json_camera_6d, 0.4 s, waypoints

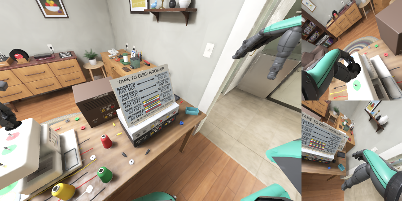R 310 -110 305, -5 66 75, -26 -73 63, 96, tips 15 -12 123, 21 106 124, 4 106 125, -13 107 122, -28 104 102. L -558 83 397, -1 76 65, 70 47 -54, 27, tips 15 -25 124, 23 -66 125, 7 -68 125, -10 -43 56, -22 -42 51. Base. Head -15 38. Camera 656, 1 -76 -65
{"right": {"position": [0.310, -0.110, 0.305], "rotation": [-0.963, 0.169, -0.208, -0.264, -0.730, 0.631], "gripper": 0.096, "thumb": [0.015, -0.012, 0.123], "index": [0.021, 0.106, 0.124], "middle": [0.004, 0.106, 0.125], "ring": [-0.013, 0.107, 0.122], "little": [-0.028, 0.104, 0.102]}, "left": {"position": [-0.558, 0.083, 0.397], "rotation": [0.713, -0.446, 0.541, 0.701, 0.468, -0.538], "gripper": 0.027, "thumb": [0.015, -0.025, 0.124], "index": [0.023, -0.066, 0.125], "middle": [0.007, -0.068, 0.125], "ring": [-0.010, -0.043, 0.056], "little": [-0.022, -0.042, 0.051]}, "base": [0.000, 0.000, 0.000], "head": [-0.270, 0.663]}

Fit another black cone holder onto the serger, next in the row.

{"right": {"position": [0.310, -0.110, 0.304], "rotation": [-0.964, 0.169, -0.207, -0.264, -0.730, 0.631], "gripper": 0.096, "thumb": [0.015, -0.012, 0.123], "index": [0.021, 0.106, 0.124], "middle": [0.004, 0.106, 0.125], "ring": [-0.013, 0.107, 0.122], "little": [-0.028, 0.104, 0.102]}, "left": {"position": [-0.558, 0.084, 0.396], "rotation": [0.714, -0.446, 0.540, 0.701, 0.468, -0.539], "gripper": 0.012, "thumb": [0.016, -0.041, 0.120], "index": [0.022, -0.060, 0.123], "middle": [0.006, -0.060, 0.123], "ring": [-0.010, -0.043, 0.056], "little": [-0.021, -0.041, 0.051]}, "base": [0.010, 0.004, 0.116], "head": [-0.270, 0.663]}
